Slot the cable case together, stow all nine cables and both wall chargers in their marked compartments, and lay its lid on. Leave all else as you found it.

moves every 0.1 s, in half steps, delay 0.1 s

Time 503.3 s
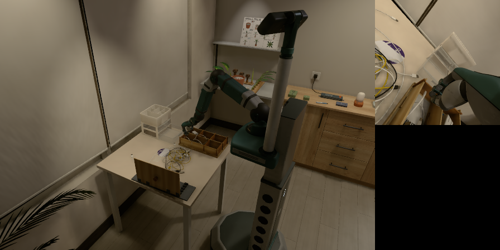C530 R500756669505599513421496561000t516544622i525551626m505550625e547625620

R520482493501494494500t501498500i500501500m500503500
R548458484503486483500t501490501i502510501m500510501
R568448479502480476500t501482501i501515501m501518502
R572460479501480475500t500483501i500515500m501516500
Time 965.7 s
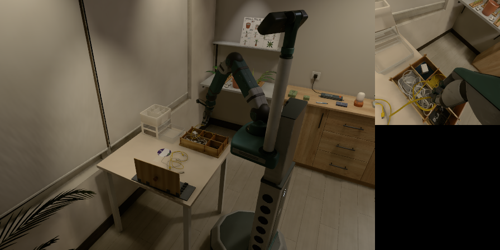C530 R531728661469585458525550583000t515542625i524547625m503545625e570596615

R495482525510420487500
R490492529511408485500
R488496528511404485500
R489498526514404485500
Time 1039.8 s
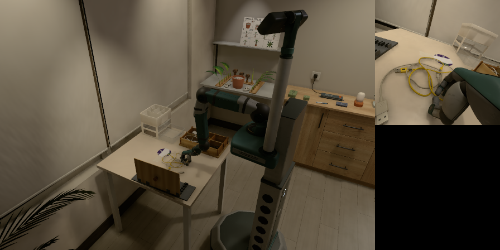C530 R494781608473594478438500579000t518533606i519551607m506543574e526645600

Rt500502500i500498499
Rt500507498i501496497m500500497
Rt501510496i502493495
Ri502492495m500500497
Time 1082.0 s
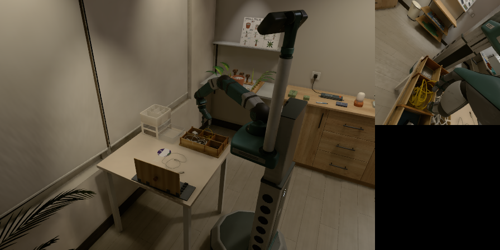C530 R537744681472596498573520435026t515527624i524567625m506567625e563633635

R540494507503402555500
R534494508507398548500
R531494506510396543500
R528494507513394538500
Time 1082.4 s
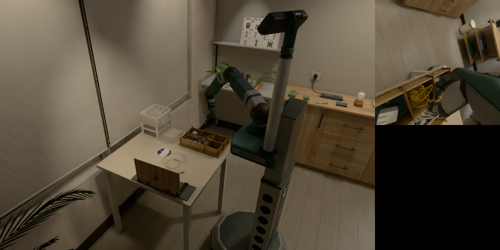C530 R543742682450583475587548487026t515527624i524567625m506567625e570624635

R528494507514394531500
R526494506517394526500
R523492504518392520500
R521492503520390517500
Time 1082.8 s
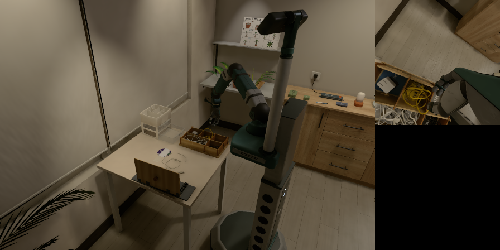C530 R550741682465576445552564556026t515527624i524567625m506567625e577618634

R522492501522390510500
R522492499522390506500
R520490498522398501500
R513494498514434499500
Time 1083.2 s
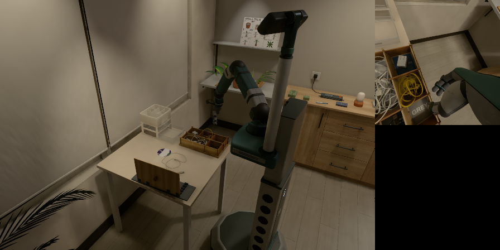C530 R556740683500582443498557582026t515527624i524567625m506567625e578614633

R504498500505474499500
hold
R500500500500500500500
hold
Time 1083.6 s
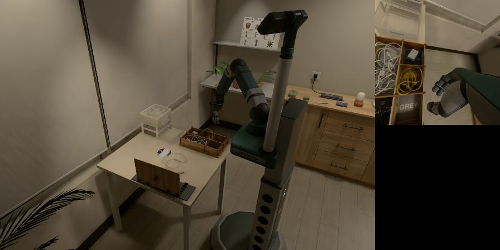C530 R558739683516586451473552581026t515527624i524567625m506567625e579612631

R498500499503506502500t500501500
R499502497515538511500t500505499i500498499m500498499
R502504492526574522500t500502500i500498500m500497500
R503504488532592532500t500505499i500498500m500498500
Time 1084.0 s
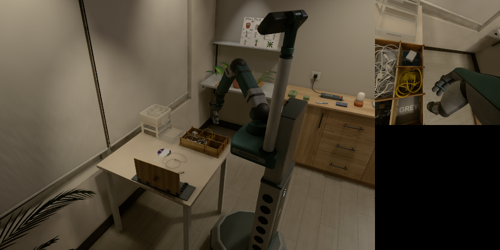C530 R557740683504589455486545588022t515529624i524566625m506566625e580608630

R502508485531594541500t501509498i500496499m500496499
R499518486530590548500t500502500i500499500m500499500
R495528485528582551500t500496501m500501501
R487546490519554539500i500502501
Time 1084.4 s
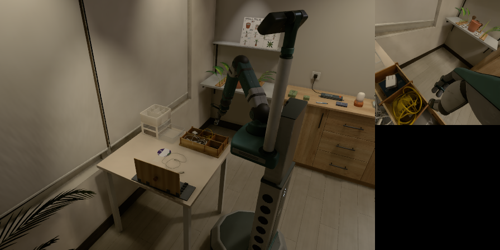C530 R556741681461591484530529591013t516535623i524563625m506563624e581606628

R479556497510526522500m500501500
R483540502
R493516500
hold
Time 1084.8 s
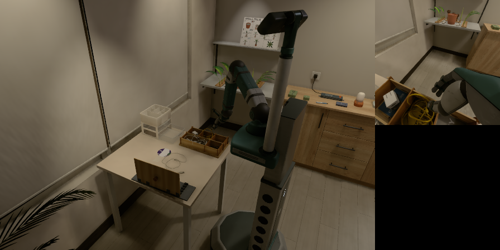C530 R552750681443582503546529584021t515529624i524565625m506565625e577615633

R503500499500500500500
hold
R500500500
R496506500
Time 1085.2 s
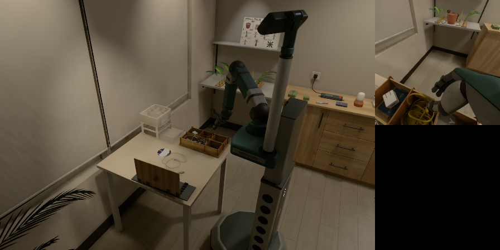C530 R552751681443582503546529584021t515529624i524565626m506565625e578615633

R486518501500498500500
R481526501500496500500
R481526501500496500500
R488516500
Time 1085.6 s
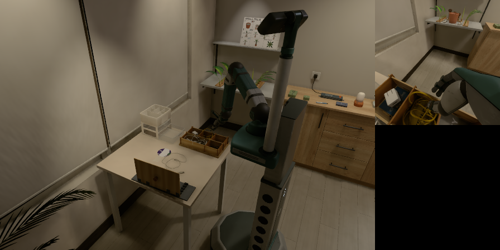C530 R549754681443582502545529584021t515529624i524565626m506565625e575619634

R496508500
hold
R500500500
hold
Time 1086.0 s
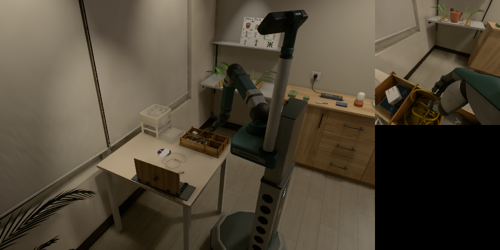C530 R548756681443582502544529585021t515529624i524565626m506565625e575620635

Rt500505500i500495500m500495500
hold
Rt500505500i500494500m500495500
Rt500504500i500494500m500495500
Rt500504500i500494500m500495500
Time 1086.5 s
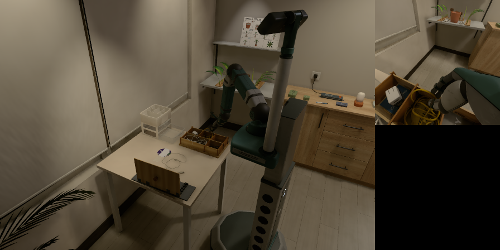C530 R548756681443582502544529585010t516534624i524559626m506559625e575620635

Rt499504500i500494500m500495500
Rt499504500i500494500m500495500
Rt500505500i500494499m500495500
Rt500505500i500493498m500495500
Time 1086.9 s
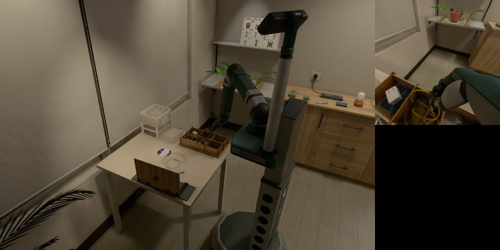C530 R548756681443582502544529585000t515538625i524552626m507553626e575620635

Rt500507500m500494500
Rt500506498i499498499m499497498
Rt501514495i497494498m499493496
Rt502521492i496491496m499489494
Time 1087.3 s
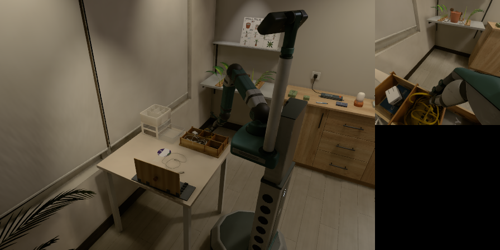C530 R548756681443582502544529585000t515539626i524550625m507552627e575620635

Rt503522491i497490496m499488494
R500498500i497490496
R500496500m497490495
hold
